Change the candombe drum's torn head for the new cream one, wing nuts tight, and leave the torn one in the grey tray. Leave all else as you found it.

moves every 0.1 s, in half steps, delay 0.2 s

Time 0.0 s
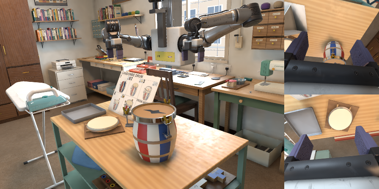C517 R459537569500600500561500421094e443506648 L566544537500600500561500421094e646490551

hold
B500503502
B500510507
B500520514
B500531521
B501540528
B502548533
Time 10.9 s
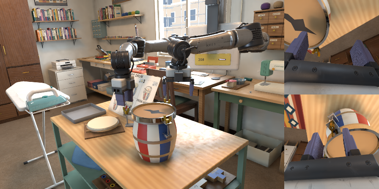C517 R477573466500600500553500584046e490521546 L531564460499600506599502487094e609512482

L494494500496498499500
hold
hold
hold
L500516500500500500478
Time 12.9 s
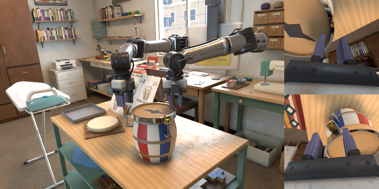C517 R477577466500600500557500582046e490523546 L530579460500600500599500488028e607519483

R499514498498502501500 L500516500
R500506500500498500464 L498504501500498500500
R501500502500500500500 L498500501500500500500
R500500500500502500500
R500500500500500500500 L502500499
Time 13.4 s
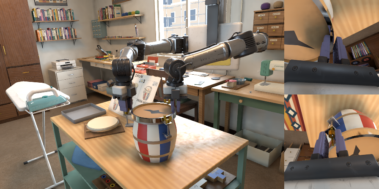C517 R478581466500600500559500580009e490525546 L530583460500600500599500488008e607522483

R500500500500490500500 L502500499500498500500
R500500500500450500500
R500500500500410500500
R500500500500392500500
R500500500500388500500
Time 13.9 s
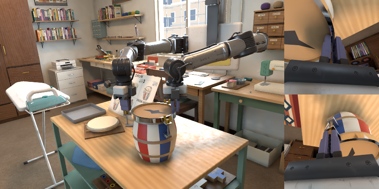C517 R478581466500600500537500593003e490525546 L530583460500600500599500488008e607522483

R499500498500388500500
R499500498500388500500
R500500500500388500500
R500500500500388500500e498496501
R500500500500388500500
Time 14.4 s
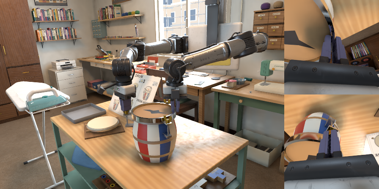C517 R478581466500600500429500570003e490527546 L530583460500600500599500489008e607522483

R499500498500388500500
R499500498500388500500
R502500499500388500500
R502500499500390500500
R502500499500388500540
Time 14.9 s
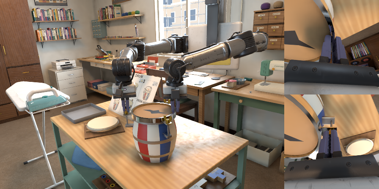C517 R477581466500600500404500471003e490527546 L530583460500600500599500489008e607522483

R502502499500388500540
R502502499500396500540
R502500499500434500540
R502500499500482500540
R500500500500544500500
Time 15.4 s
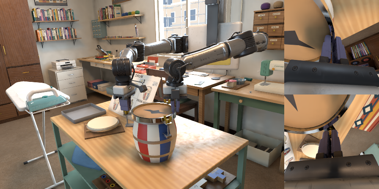C517 R478581466500600500462500407009e490527546 L530583460500600500599500489008e607522483

R500500500500594500500
R500500500500614500500
R500500500500616500500
R500500500500616500500
R502500499500618500500e501492498 Le500500500
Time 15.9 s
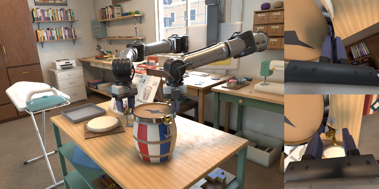C517 R478581466500600500414500449045e490527546 L530583460500600500599500489008e607522483

R502500499500618500500
R501500498500616500500
R499500498500618500500
R500500500500618500460
R502500499498618501460
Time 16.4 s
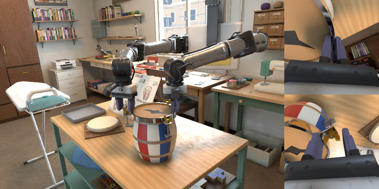C517 R477581466500600500424500565045e491526546 L530583460500600500599500489008e607522483

R502500499500616500460
R500500500500616500500
R500500500500608500463
R500500500500568500500
hold
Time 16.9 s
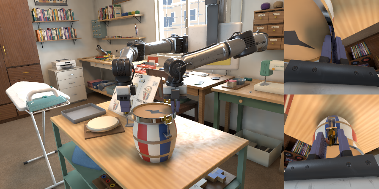C517 R477581466500600500513500599023e490526546 L530583460500600500599500489008e607522483

R502500499
hold
R502500499500500500500
hold
hold
R502500499500450500500
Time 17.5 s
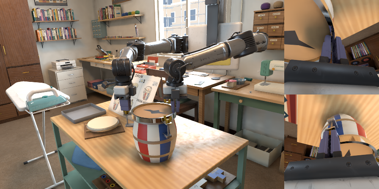C517 R477581466500600500533500595003e490526546 L530583460500600500599500489008e607522483

R502500499500400500500
R502500499500384500500
R502500499500384500500
R502500499500384500500
R502500499500382500500
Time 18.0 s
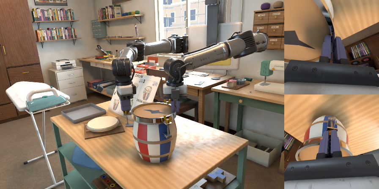C517 R477581466500600500454500589003e490526546 L530583460500600500599500488008e607522483

R502500499500382500500e499496498
R500500500500384500500
R500500500500384500500
R500500500500384500500
R500500500500382500500
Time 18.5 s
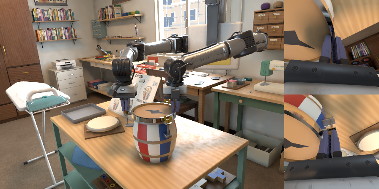C517 R478581466500600500400500497003e490526546 L530583460500600500599500488008e607521483

R500500500500382500540
R500500500500384500540
R500500500500392500540
R500500500500432500540
R499500498500482500540
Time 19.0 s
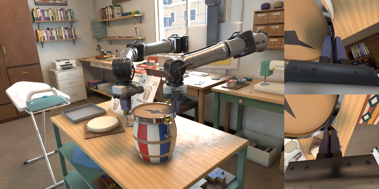C517 R478581466500600500448500414003e490527546 L530583460500600500599500488008e607521483

R499500498500544500535
R500500500500594500500
R500500500500614500500
R500500500500616500500
R502500499500616500500
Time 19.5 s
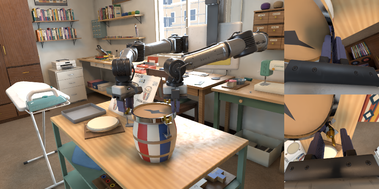C517 R477581466500600500420500440045e490527546 L530583460500600500599500488008e607521483

R502500499500618500500
R500500500500618500500e499492498
R500500500500616500500
R502500499500616500500
R502500499500618500460
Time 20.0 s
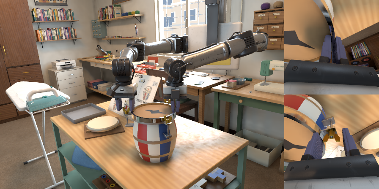C517 R477581466500600500411500546045e490526546 L530583460500600500599500488008e607521483

R500500500500618500460
R500500500500616500460
R500500500500618500500
R502498499500608500465
R502500499500566500500
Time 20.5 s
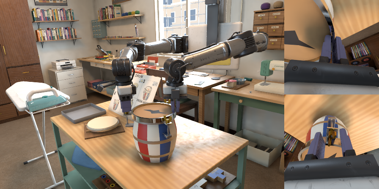C517 R478581466500600500503500600026e490526546 L530583460500600500599500488008e607521483

R500500500500520500500
R500500500500498500500
R500500500500486500500
R500500500500450500500
R500500500500412500500
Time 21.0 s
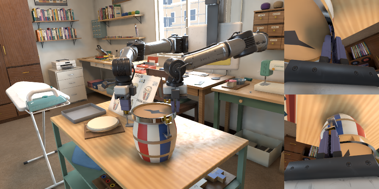C517 R478581466500600500527500596003e490526546 L530583460500600500599500488008e607521483

R499500498500392500500
R499500498500386500500
R500500500500384500500
R500500500500384500500
R500500500500384500500
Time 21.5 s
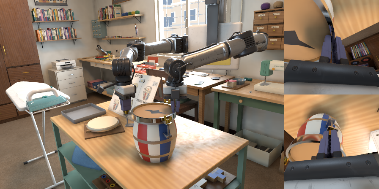C517 R478580466500600500444500583003e490526546 L530583460500600500599500489008e607521483

R500500500500382500500
R500500500500382500500e500496500 Le500502500
R500500500500384500500
R500500500500384500500
R500500500500384500540
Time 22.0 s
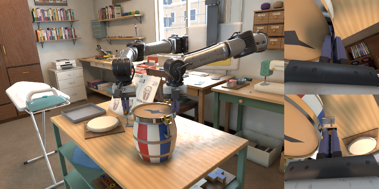C517 R478580466500600500403500475003e490526546 L530583460500600500599500489008e607522483

R500500500500384500540
R500500500500390500540
R500500500500430500540
R502500499500482500536
R502500499500544500500
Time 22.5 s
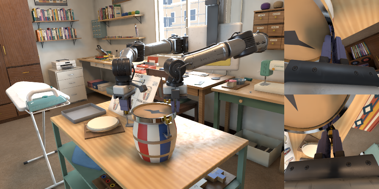C517 R477580466500600500462500407014e490527546 L530583460500600500599500489008e607522483

R499500498500594500500
R499500498500614500500
R502500499500616500500
R502500499500618500500
R500500500500618500500
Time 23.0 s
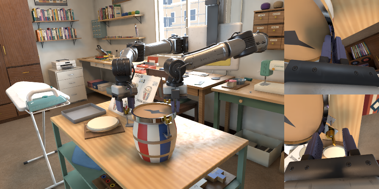C517 R477580466500600500414500449045e490527546 L530583460500600500599500489008e607522483

R500500500500618500500e499492502
R500500500500616500500
R500500500500616500500
R502502499500618500460
R502500499500618500460
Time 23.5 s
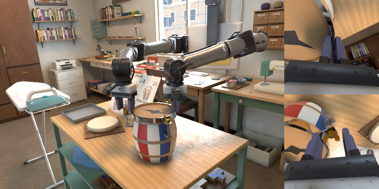C517 R477580466500600500417500555045e490526546 L530583460500600500599500489008e607521483

R501498498500616500460
R499498498500616500500
R500500500500610500460
R500500500500568500500
R500500500500522500500
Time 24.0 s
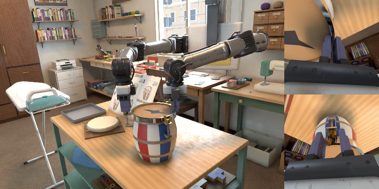C517 R478580466500600500523500597023e490526546 L530583460500600500599500489008e607521483

hold
hold
hold
hold
R500500500500450500500
R500500500501402502500
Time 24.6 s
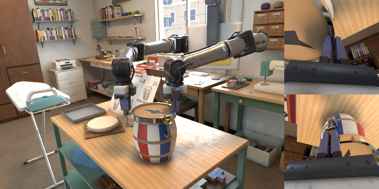C517 R477580466500600500532500595003e490526546 L530583460500600500599500489008e607521483

R500500500500386500500
R500500500500384500500
R500500500500382500500
R500500500498384501500
R500500500498384501500e498494501 Le500500500
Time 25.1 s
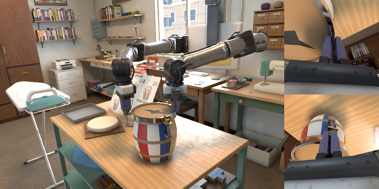C517 R478580466500600500444500583003e490526546 L530583460500600500599500489008e607521483

R500500500500382500500
R500500500500384500500
R500500500498384501500
R500500500500382500500
R500500500500382500540
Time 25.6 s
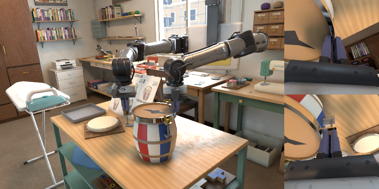C517 R478580466500600500401500486003e490526546 L530583460500600500599500488008e607521483

R500500500500384500540
R500500500500392500540
R500500500500430500540
R500500500500482500537
R500500500499544498500
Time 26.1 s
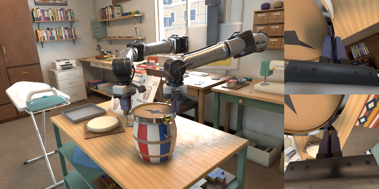C517 R478580466500600500457500410008e490527546 L530583460500600500599500488008e607521483

R500500500499594498500
R500502500500614500500
R502500499500616500500
R502500499500618500500
R500500500500618500500
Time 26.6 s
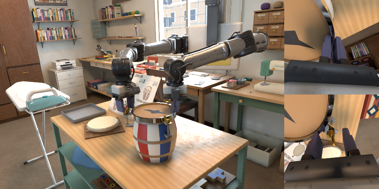C517 R477580466500600500420500440045e490527546 L530583460500600500599500488008e607521483

R500500500500618500500
R500500500500618500500e503490497 Le500500500
R500500500500616500500
R501498498500616500460
R502500499500618500460
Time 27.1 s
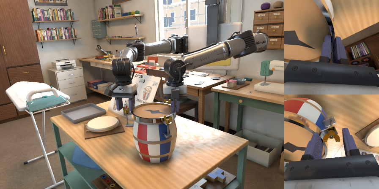C517 R477580466500600500417500556045e490525546 L530583460500600500599500488008e607521483

R502500499500618500460
R500500500500616500500
R500500500500608500460
R500500500500566500500
hold
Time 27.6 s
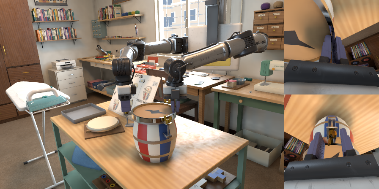C517 R478580466500600500513500599027e490525546 L530583460500600500599500488008e607521483

R500500500500498500500
R500500500500486500500
R500500500500450500500
R500500500500412500500
R500500500500392500500
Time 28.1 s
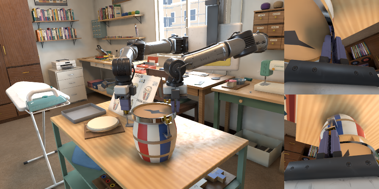C517 R478580466500600500522500597003e490525546 L530583460500600500599500489008e607521483

R500500500500386500500
R500500500500384500500
R500500500500384500500
R500500500500384500500
R500500500500384500500
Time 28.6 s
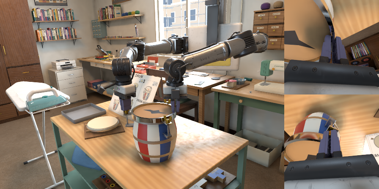C517 R478580466500600500435500576003e490526546 L530583460500600500599500489008e607521483

R500500500500382500500
R500500500500382500500
R500500500500384500500
R500500500500384500540
R500500500500384500540
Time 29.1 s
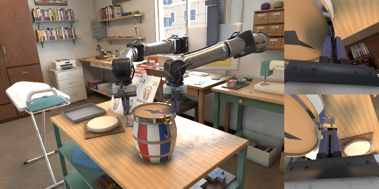C517 R478580466500600500403500475003e490527546 L530583460500600500599500489008e607521483

R500500500500392500540e499494498
R500500500500430500540
R500500500500480500534
R500500500500544500500
R500500500500594500500
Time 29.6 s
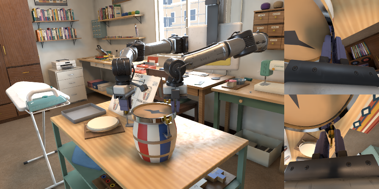C517 R478580466500600500465500406020e490527546 L530583460500600500599500489008e607521483

R502500499500614500500
R502500499500618500500
R499498498500618500500
R499500498500616500500
R502500499500616500500
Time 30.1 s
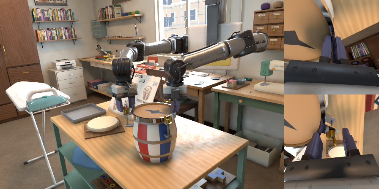C517 R478580466500600500409500459045e490526546 L530583460500600500599500489008e607521483

R502500501500618500500
R500500500500618500500
R500500500500618500460
R500500500500616500460
R500500500500616500460
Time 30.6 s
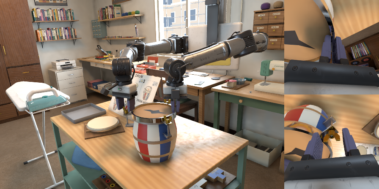C517 R478580466500600500424500565045e490526546 L530583460500600500599500489008e607521483

R500500500500618500500
R502500499500610500500e503490497
R500500500500568500464
hold
hold
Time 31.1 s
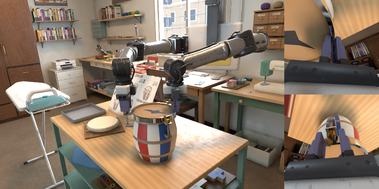C517 R478580466500600500523500597027e490525546 L530583460500600500599500489008e607521483

R502500499500500500500
hold
hold
R502500499500450500500
R500500500500400500500
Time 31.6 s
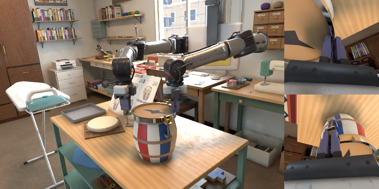C517 R478580466500600500533500594003e490525546 L530583460500600500599500489008e607521483

R500500500500384500500
R500500500500384500500
R502500499500384500500
R500500500500384500500
R500500500500384500500
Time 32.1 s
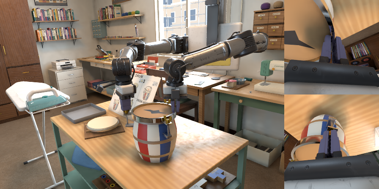C517 R478580466500600500454500589003e490526546 L530583460500600500599500489008e607521483

R500500500500382500500
R500500500500382500500
R500500500500384500500
R500500500500384500500
R500500500500384500540
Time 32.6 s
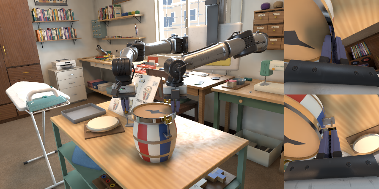C517 R478580466500600500400500497003e490527546 L530583460500600500599500488008e607521483

R500500500500384500540
R500500500500392500540
R500500500500430500538
R500500500500480500500
R500500500500544500500
